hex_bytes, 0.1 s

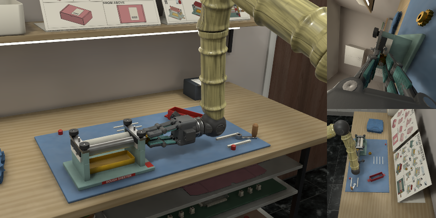R -24 473 971, -87 -1 -50, -1 100 0, 18. Base. Camera 562, 1 37 93, 100 -3 0

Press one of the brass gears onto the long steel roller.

80480081F800800800EC3800800800
